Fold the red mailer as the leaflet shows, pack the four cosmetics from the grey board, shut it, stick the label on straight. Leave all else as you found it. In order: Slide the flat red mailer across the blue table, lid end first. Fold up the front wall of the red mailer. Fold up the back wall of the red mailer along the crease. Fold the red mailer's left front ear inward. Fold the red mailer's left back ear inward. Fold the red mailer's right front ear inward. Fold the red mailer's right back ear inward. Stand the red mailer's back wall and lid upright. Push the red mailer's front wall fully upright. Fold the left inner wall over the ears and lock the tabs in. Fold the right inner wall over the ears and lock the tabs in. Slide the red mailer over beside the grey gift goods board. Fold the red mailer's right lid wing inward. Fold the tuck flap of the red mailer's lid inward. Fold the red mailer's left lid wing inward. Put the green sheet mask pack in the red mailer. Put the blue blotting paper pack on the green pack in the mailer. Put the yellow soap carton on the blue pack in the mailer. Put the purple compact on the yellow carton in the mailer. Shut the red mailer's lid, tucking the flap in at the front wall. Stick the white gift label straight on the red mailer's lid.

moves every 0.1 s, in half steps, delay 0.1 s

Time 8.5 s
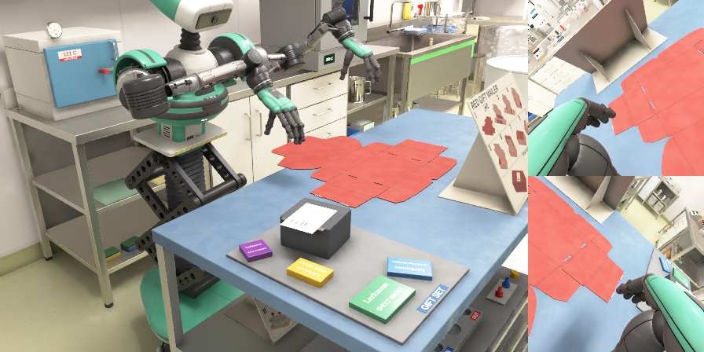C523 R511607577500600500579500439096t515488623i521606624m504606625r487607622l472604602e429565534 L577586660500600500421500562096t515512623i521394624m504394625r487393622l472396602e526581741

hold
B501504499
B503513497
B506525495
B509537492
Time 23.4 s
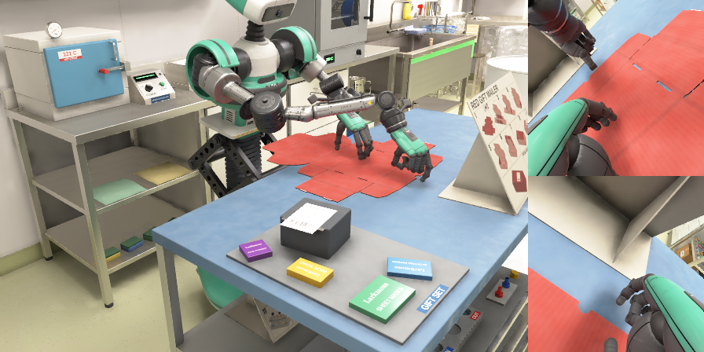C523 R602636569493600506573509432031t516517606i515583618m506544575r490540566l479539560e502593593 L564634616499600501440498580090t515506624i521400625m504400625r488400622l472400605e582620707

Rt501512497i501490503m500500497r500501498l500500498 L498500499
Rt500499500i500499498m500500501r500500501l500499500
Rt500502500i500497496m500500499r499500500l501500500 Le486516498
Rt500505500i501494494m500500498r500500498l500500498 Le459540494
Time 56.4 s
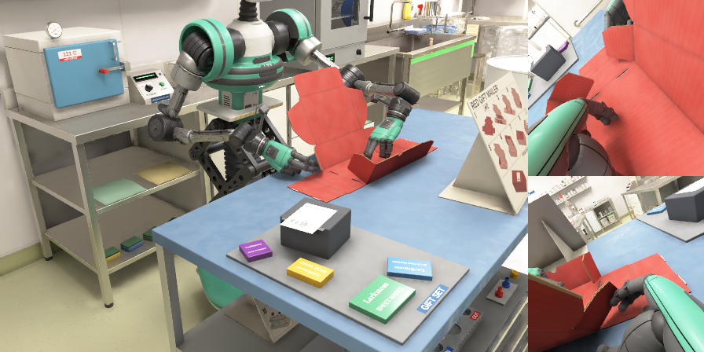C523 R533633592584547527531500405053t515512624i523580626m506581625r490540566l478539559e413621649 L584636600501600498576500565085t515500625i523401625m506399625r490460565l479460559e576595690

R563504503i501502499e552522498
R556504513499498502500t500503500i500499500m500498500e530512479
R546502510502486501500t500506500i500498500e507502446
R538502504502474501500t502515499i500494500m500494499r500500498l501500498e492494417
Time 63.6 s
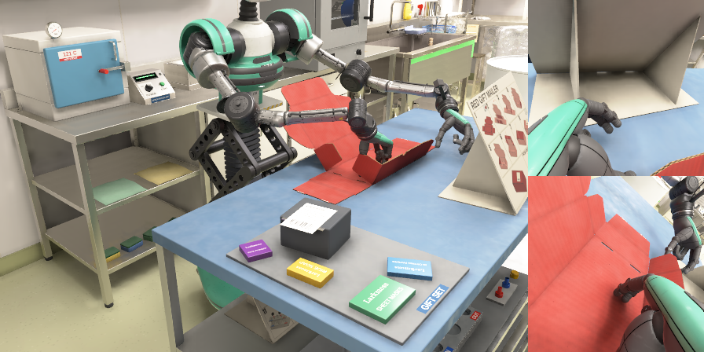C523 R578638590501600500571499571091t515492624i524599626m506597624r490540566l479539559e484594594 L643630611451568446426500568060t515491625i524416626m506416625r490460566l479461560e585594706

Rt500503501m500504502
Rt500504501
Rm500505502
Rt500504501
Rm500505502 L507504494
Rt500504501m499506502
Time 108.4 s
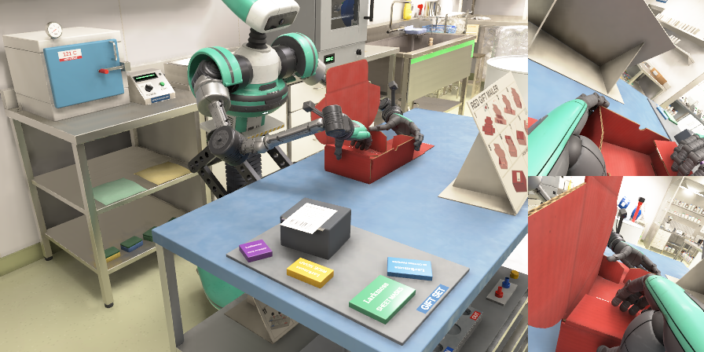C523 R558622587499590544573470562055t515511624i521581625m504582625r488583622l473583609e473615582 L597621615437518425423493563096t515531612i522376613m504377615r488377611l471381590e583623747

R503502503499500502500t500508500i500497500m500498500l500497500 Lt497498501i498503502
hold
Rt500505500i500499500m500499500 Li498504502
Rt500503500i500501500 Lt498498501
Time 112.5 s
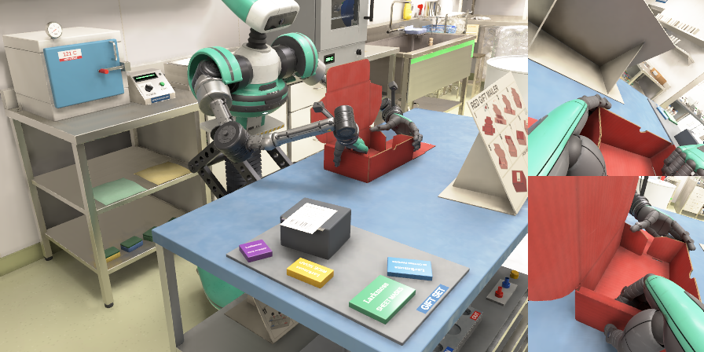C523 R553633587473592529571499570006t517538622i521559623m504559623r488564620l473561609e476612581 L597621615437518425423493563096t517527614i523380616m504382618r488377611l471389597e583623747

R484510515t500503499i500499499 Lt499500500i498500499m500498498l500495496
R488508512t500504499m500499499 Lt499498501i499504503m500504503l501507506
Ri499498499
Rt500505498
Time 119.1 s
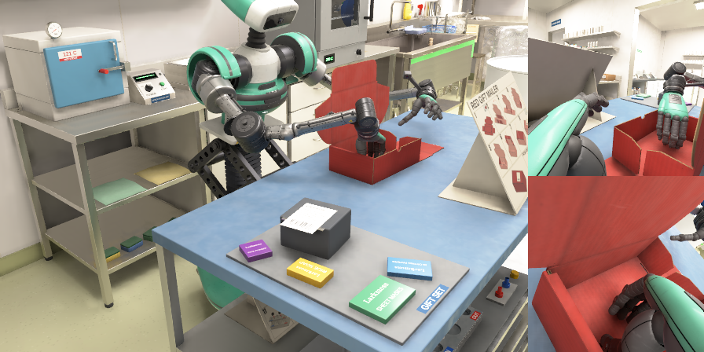C523 R572638591500600499536501593027t515525624i521566625m504567625r488567622l473570609e489606585 L617615633436557448473547584096t515532611i521375612m504374613r488374609l470379588e587622736

Rt501513497i500494499m500497499
Rt501517496i500493498
Rt501516496
Rt501513497i500494499 L504502495
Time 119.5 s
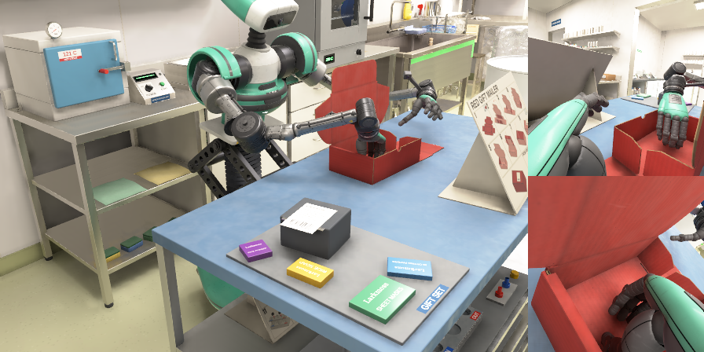C523 R572638592500600500536501593020t516530623i521565624m504565624r488567622l473570609e489607585 L618615633436557448473547584096t515532611i521375612m504374613r488374609l470379588e587622736

Rt500505499i500496500 L504502495
Rt500499501i500499501
Rt499495502i500501502m500503502
Rt499493503i500502502
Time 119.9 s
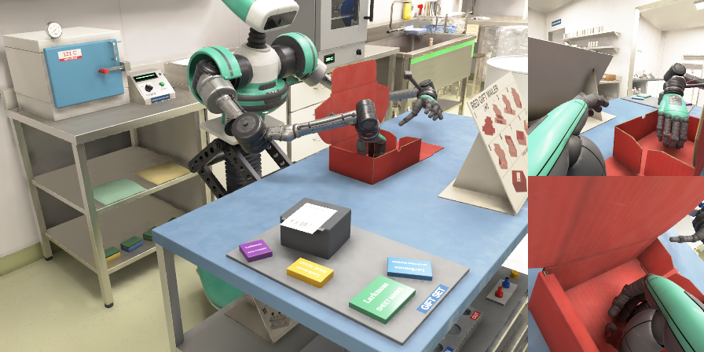C523 R573638593500600501536499593008t516539621i521562623m504562623r488567622l473570609e489607585 L618615633436556448473547584096t515532611i521375612m504374613r488374609l470379588e588622736

Rm500503502 Lt500499500i499501500m500502500
Lt500496503i498505504m499515504r500509504l500501501
Rt499493502 Lt502490508i496512509m500556497r499545507l502521514
Lt500484511i495516511m501572477r501577484l505557514
Lt500484509i496515508m502562463r502573460l508578486
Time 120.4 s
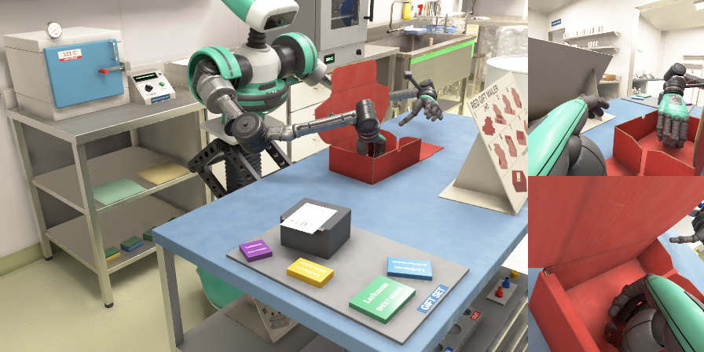C523 R573638592500600501536499593008t516539621i521562623m504563623r488567622l473570609e489607585 L618615633436556448473547584096t515528614i519379615m504394617r487387614l471383592e588622736

Lt502489505m502531468r503542453l506560459
Lt499495502m501509483l503528460
Lm500502493l500503480
Lt498500500m500501494r500500496l501500497
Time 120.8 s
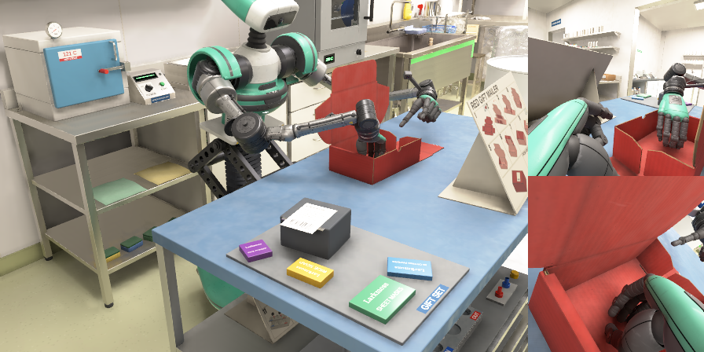C523 R573638592500600501536499593009t516538621i521562623m504563624r488567622l473570609e489607585 L618615633436556448473547584073t517513623i515394623m506455580r490460570l478461567e587622736

Ll501500496
Rt499492502i500503501m500503501 Ll501501497
Ri500503502 Ll501500498
Rt499491503m500504502 Ll500500499
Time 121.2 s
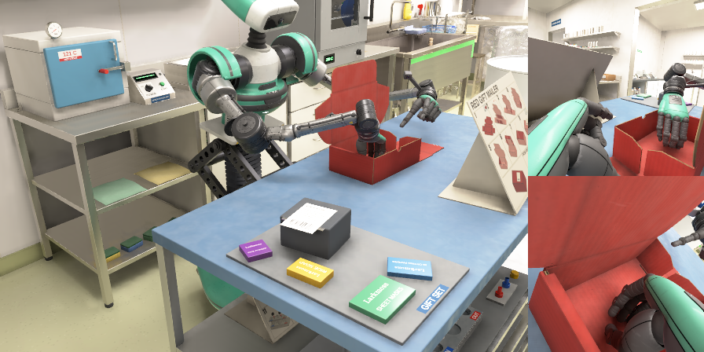C523 R573638592500600501536499593010t516538621i521562623m504563624r488567622l473570609e489607585 L618615633436556448473547584072t515513623i515394623m506456574r490460567l479461561e588622736

Ri500503502
Rt499491503i500504502
hold
Rt500491502
hold
Rt500491502
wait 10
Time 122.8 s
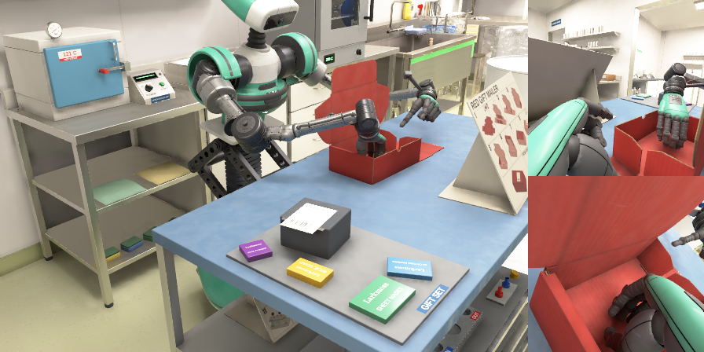C523 R573638592500600501536499593014t515534622i521563624m504564624r488567622l473570609e489607585 L618615633436556448473547584072t515513623i515394623m506456574r490460566l478461560e588622736

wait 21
L514506504496512485500t500494502i500512502
L525510514493524468500t500489502i500518499
L530512516491530463500t500488501i500517495
L527514517489530462500t500489500i500509494
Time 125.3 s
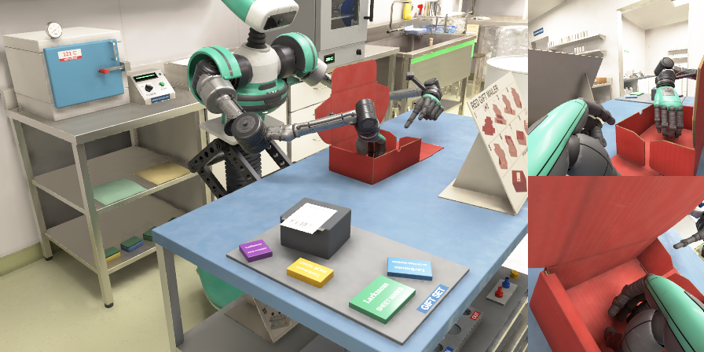C523 R573638592500600501536499593014t515534622i521563624m504564624r488567622l473570609e489607585 L621616636440564452490554584057t515505625i515409624m506456574r490460566l478461560e589621733

L527514517489530462500t500491496i500504493
L529514518490530460500t500491491
L527512517490530460500t500490499i500508497r500500499l501499499
L527514517491528463500t500503502i499500500l501500500
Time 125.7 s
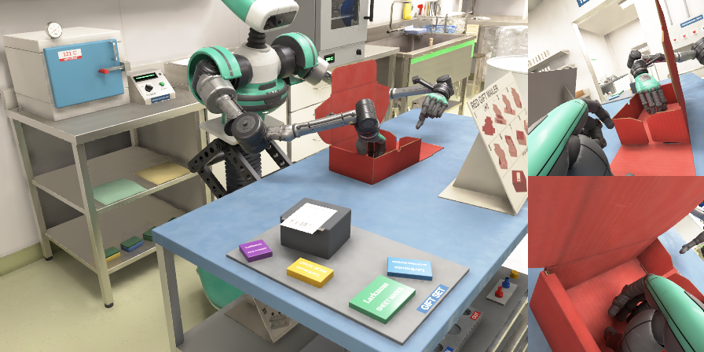C523 R573638592500600501536499593014t515534622i521563624m504564624r488567622l473570609e489607585 L627619641451576458525559577041t515492620i515416616m506456574r490460566l478461560e593615725

L526516516492526465500t500501500
L520522514494522471500t498500494
L515530507494516480500t499497493
L510538502497510488500
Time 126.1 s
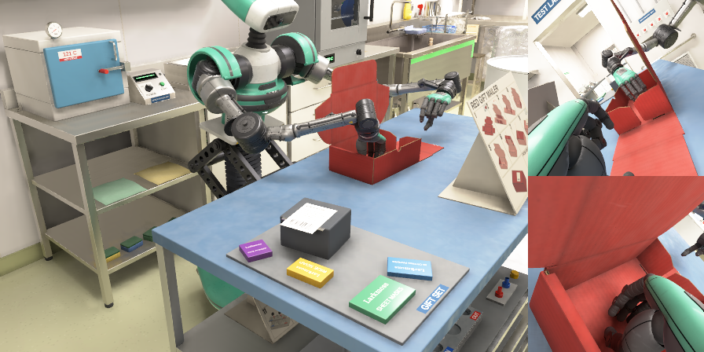C523 R573638592500600501536499593014t515534622i521563624m504564624r488567622l473570609e489607585 L632623645463584460551554566040t515491618i515416617m506456574r490460566l479461560e596609720

L507544499t501500498
L505544498501502498500
L503530497
L502512496
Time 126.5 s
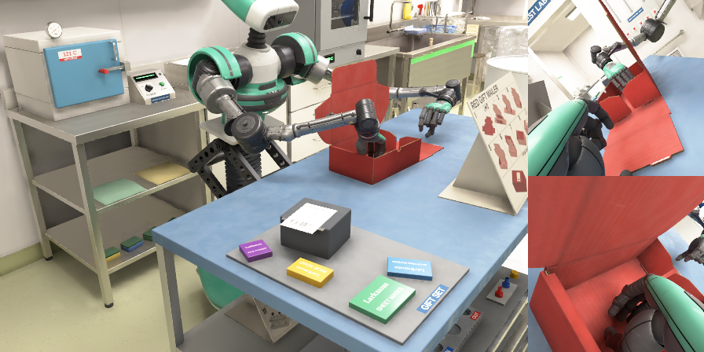C523 R573638592500600501536499593014t515534622i521563624m504564624r488567622l473570609e489607585 L633630646465585460556553564039t515490615i515416617m506456574r490460566l479461560e596610719

hold
hold
L503504495
L497512492
L492518490
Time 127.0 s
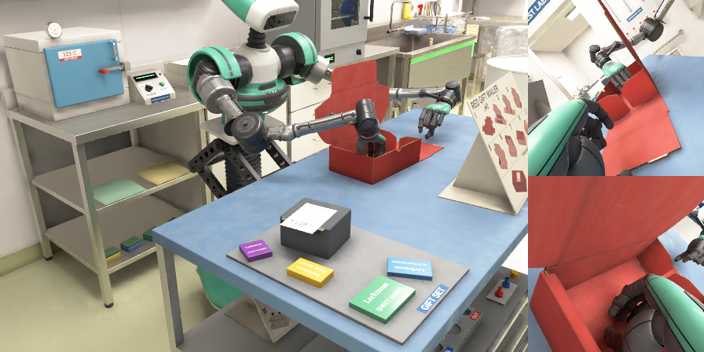C523 R573638592500600501536499593014t515534622i521563624m504564624r488567622l473570609e489607585 L633631646465585461556553564039t515490615i515416617m506456574r490460566l479461560e596610719

L490516489
L491510487
L493506486
L492506488502498501500
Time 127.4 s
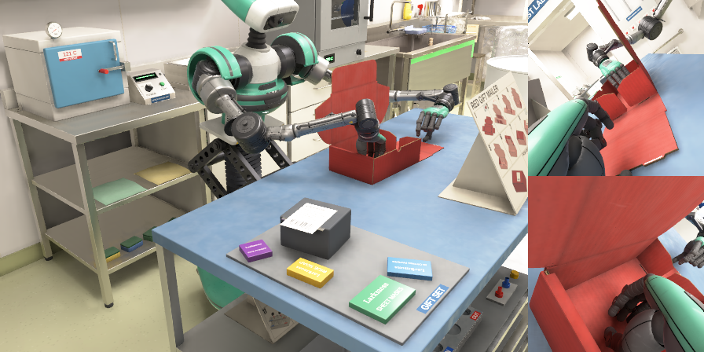C523 R573638592500600501536499593014t515534622i521563624m504564624r488567622l473570609e489607585 L630634644465585461556553564039t515490615i515416617m506456574r490460566l479461560e595612719

L492506488
L494504489500500500500
L496506489
hold
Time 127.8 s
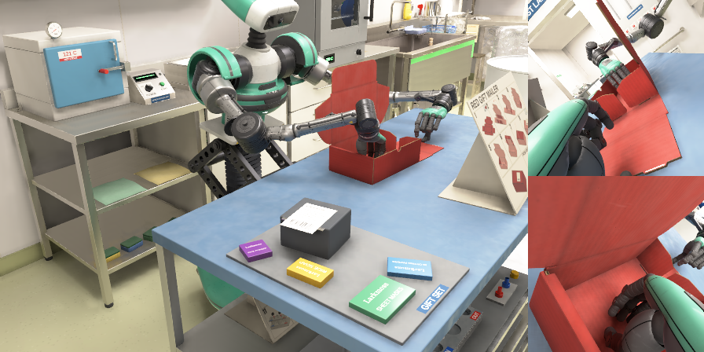C523 R573638592500600501536499593014t515534622i521563624m504564624r488567622l473570609e489607585 L629634643466585461556552565040t515492615i515416617m506456574r490460566l479461560e594614720

hold
L495498487
L492488483498500504500
L491478481496500505500t501497500
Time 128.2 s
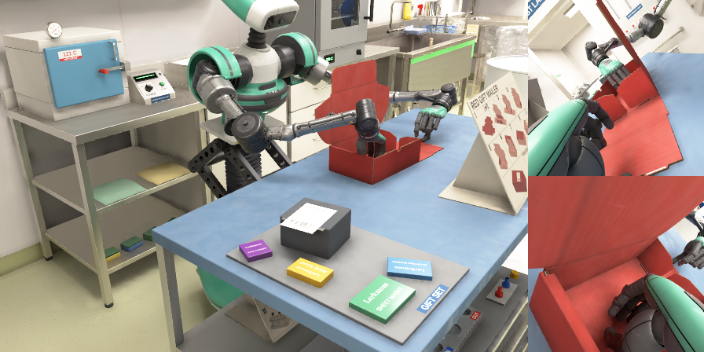C523 R573638592500600501536500593014t515534622i521563624m504564624r488567622l473570609e489607585 L628633642466585461556552565043t515494616i515416617m506456574r490460566l479461560e594614720

L488472479496500505500t501494500
L481470474493502506500t500492499
L474472470492502507500t501491499
L469476466491500509500t501489498
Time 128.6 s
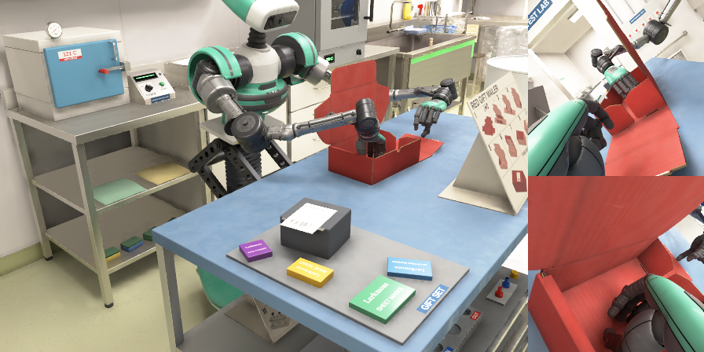C523 R572638592499600500536500593016t516531622i521561624m504564624r488567622l473570609e489607585 L626626640464584459555555563045t514497617i515416617m506456574r490460566l479461560e594613720

L470480464490500511500t501488497
Rt497501501i500504501 L468488463491502509500t502488497
Rt497506500i500502501m500502501 L470500464493502510500t502491497
Rt497507499 L475522469493500510500
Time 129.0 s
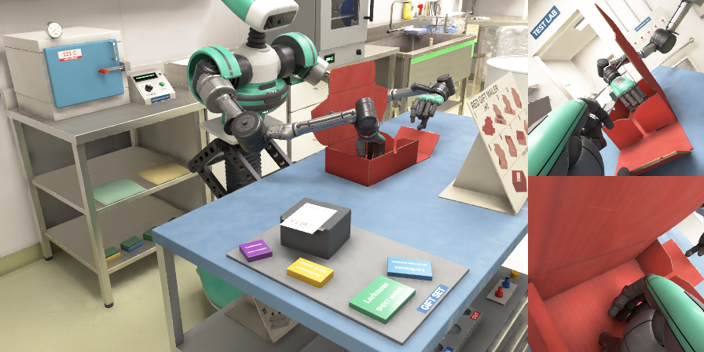C523 R572638591499600498536502593022t518526624i521562624m504564624r488567622l473570609e489607584 L621620636462580455553559560033t514484613i515416617m506456574r490460566l479461560e593615719

L479546475493500510500t502502502
Rt497505499 L487568481t502508505
Rt497504500i500502501 L490578484499502506500t502517508
Ri500503501 L489540482t501518506
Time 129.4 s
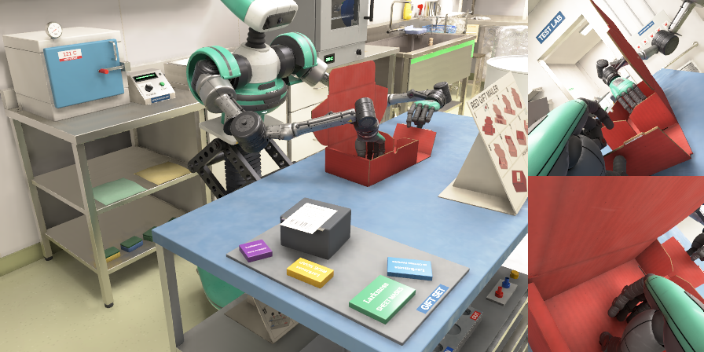C523 R572638591499600499536502593022t518526624i521562624m504565624r488567622l473570609e489607585 L618624633459578452551563559023t515474610i515416617m506456574r490460566l479461560e591618719

Rt497505500i500502501 L492476483t499511502
L487452481501500498500t499507501
Rt497504500 L480448476503500497500t499503500e509486500
Rt497503500i500503501 L473446468509502495500t499500500
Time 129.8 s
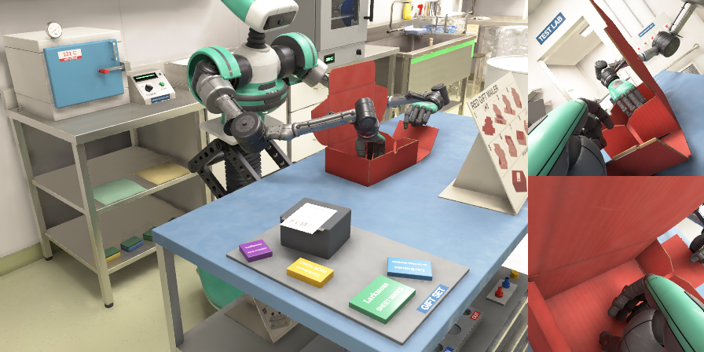C523 R572638591499600499536501593022t518527624i521563624m504565625r488567622l473570609e489607584 L614622629458577452551563558045t516496616i515416617m506456574r490460566l479461560e590620718

Rt497502500 L465446462511504490500t499497499
L457454456515508487500t499496499
Rt497501500m500502501 L461460460515508487500t499495499
Ri500504501 L503466493511500490500t500495499r500500501
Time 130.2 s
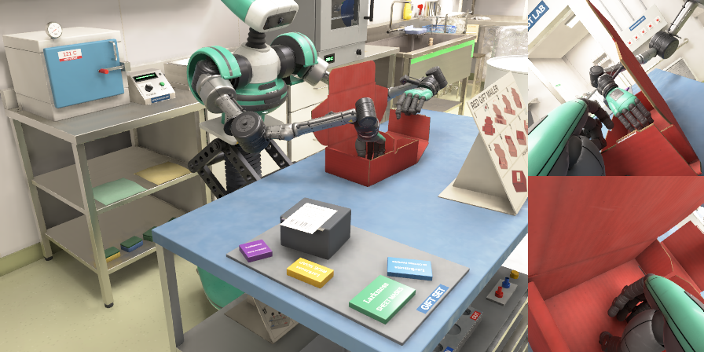C523 R572638591499600499536502593022t518527624i521563624m504565625r488567622l473570609e489606584 L606611623463585461558553561044t515496616i515416617m506456574r490460566l479461560e592615714

L549474532509492495500t500495499
L582488560506492496500t500496500
Rt497503500i500503500 L596500573506496496500t500497500
Rt497504500i500502501m500501501 L603512578506496496500t500499500
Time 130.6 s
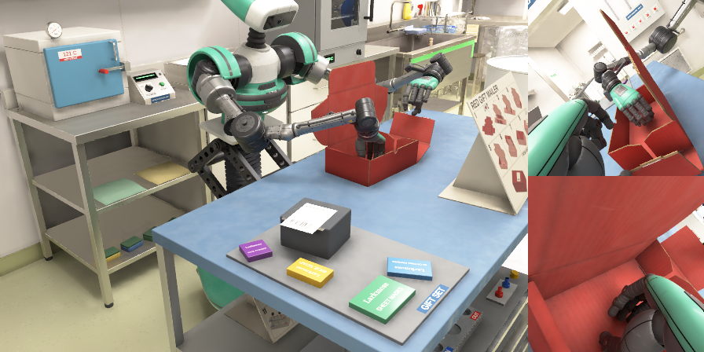C523 R572638591499600499536501593022t518527624i521563624m504565625r488567622l473570609e489607584 L613606629469588465558547566039t515490615i515416617m506456574r490460567l479461560e596610715

Rt497505500 L603522578506492496500t500501500
Rt497507499i500500501 L602536576506486496500
Ri500501500 L595544570506482496500
Rt497505499i500502500m500501500 L560532541503486497500
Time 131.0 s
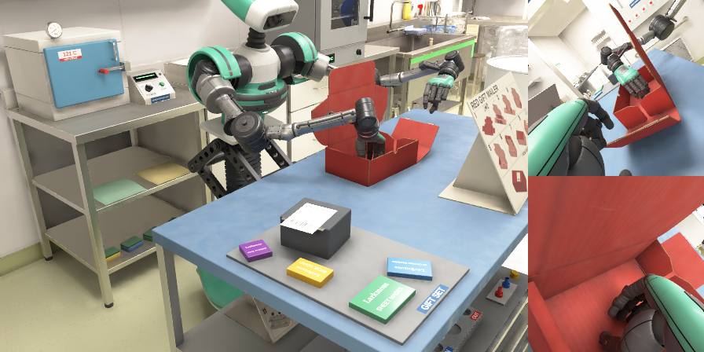C523 R572638591499600499536501593022t518527624i521563624m505565625r488567622l473570609e489607584 L637611648474590466554543573039t515490615i515416617m506456574r490460567l479461560e599603720

Rt497504500 L524516511
Rt497503500i500503501
Rt497506500i500501501 L504504495503500499500
Rt498508499i500499500m500499500 L504504495
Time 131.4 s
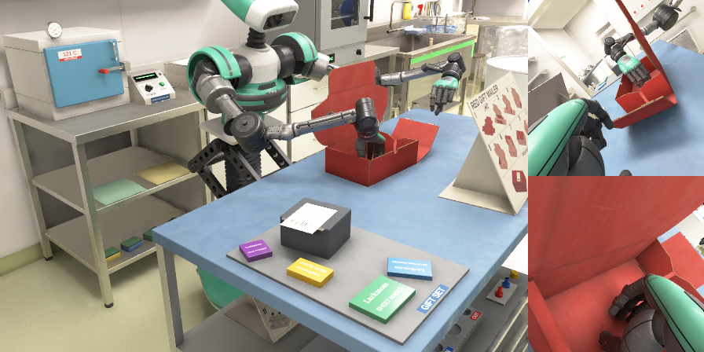C523 R572638591499600499536502593022t518527624i521564624m505566624r488567622l473570609e489606584 L642614652477591466551541575039t515490615i515416617m506456574r490460567l479461560e599602722

hold
Lt501503503i501497503m500500505
Lt502509507i502490507m499497521r500504511l500501504
Lt501515508i504486508m498476542r498489540l500499525
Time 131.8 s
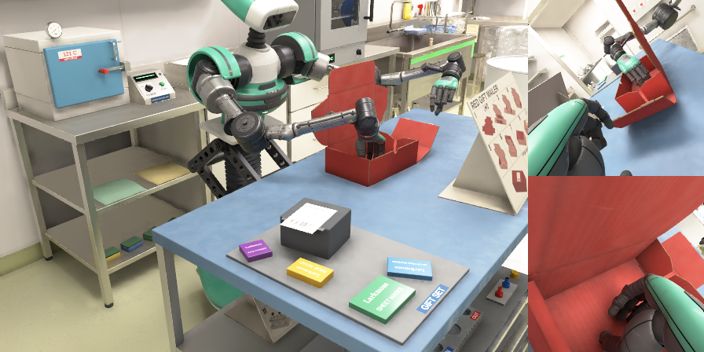C523 R572638591499600498536502593022t518528624i521564624m505565624r488567622l473570609e489606584 L642614652477591466551541576041t515492617i515414618m506457577r490460567l479461560e599602722

Lt496517505i505485505m498445545r495454554l497476546
Lt500512502i505492502m499447530r497435542l492442540
Lt502507500i503496500m500459510r499445517l492436518
Lt502503499i501497499m500482500r502476501l496461500
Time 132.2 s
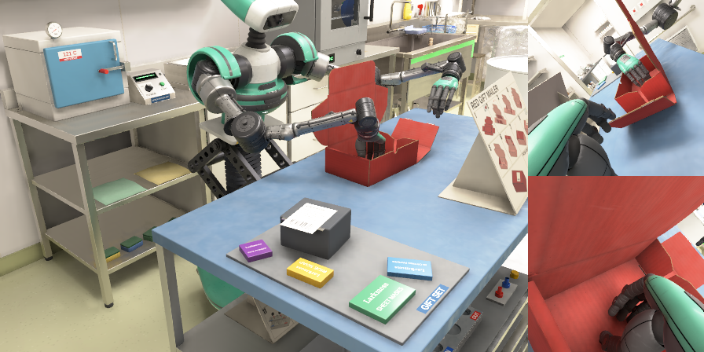C523 R572638591499600498536502593021t518528624i521564624m505565624r488567622l473570609e489606584 L642614652477591466551541575093t514510624i520397625m504406626r486412623l474426609e599602722

Lm500491499r501489498l500485495
L501508498499500502500t499499500i500499500m500498500r500496499l500495498
Rt497506499i500500501m500501500 L483528512496500505500m500501500l500496498e489528537
Rt497505499 L465550523493500506500t499498501i500503501m500503500r500501500l500499500e480550563
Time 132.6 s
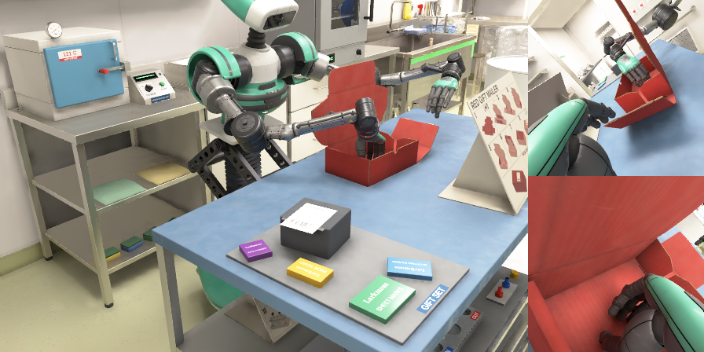C523 R572638591499600498536502593021t518528624i521564624m505565624r488567622l473570609e489606584 L642614652477591466551541575096t516512623i521394624m504394625r487395622l472399604e599602722

Ri500501501 L459558523494502504500
Rt497504500 L459554512
L465548490504506500500
Rt497505500 L471540473508508497500t500499500m500501500r500501500
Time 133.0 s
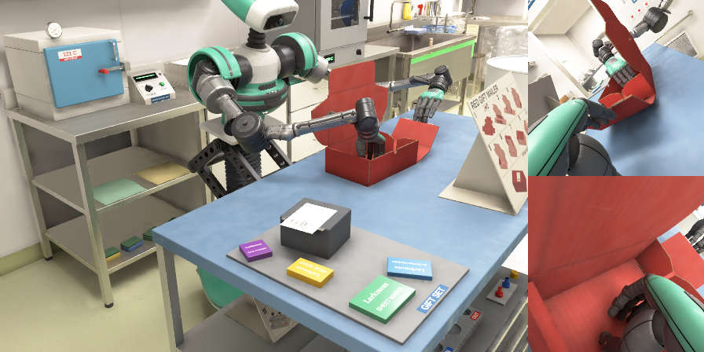C523 R572638591499600499536502593022t518527624i521563624m505566624r488567622l473570609e489607584 L633624657475589463551545573096t515510624i521397625m504397625r487396622l472398604e594612735

L467520458497510505500
L463504452484512515500t500498500i500503500m500503500r500502500
Rt497504500 L468496459481510518500t500495501i500503501m500501500r500503500l500502501
Rt497503500 L478496468482508516500t500491502i500505501m500503500
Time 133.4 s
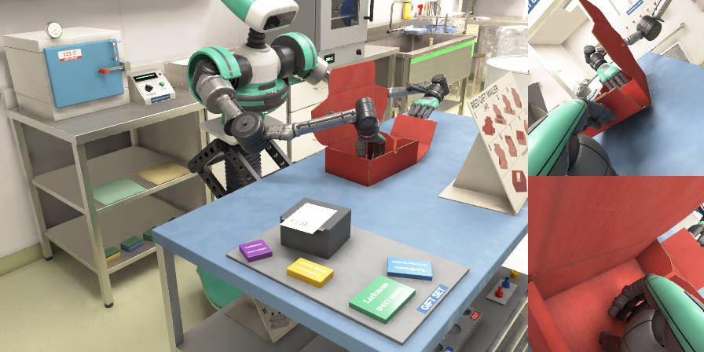C523 R572638591499600499536502593022t518527624i521563624m505566624r488567622l473570609e489607584 L624628650469587462555549568095t515509624i521398625m504398625r487397622l472398603e592616731

Rm500501501 L482496472484506515500t500499500i500501500m500501500
Ri500503501 L480496471485506513500t500498499i500501499m500503500r500502500l500498499
L470490460488508512500t500499500i500498500m500501500r500503500l500502501
Rt497502500 L458484448490512511500t500489501i500503500m500504500r500505500l500505502
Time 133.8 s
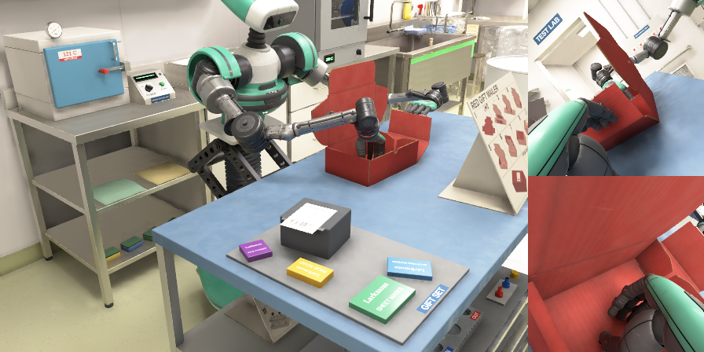C523 R572638591499600498536502593022t518527624i521563624m505566625r488567622l473570609e489607584 L618626643457577453552564557086t515503624i521403626m504401625r488401622l472399604e590620727

L452484442491512509500t501477501i500512501m500508500
Rt497501500 L454488443495512506500t501475500i500514501m500508500r500505500l500505503e495506469
L456494447498510504500t501470497i500517501m500510500r500504500e495504473
L458498452t501477494i500517498m500512499r500505500l501505502e492506479
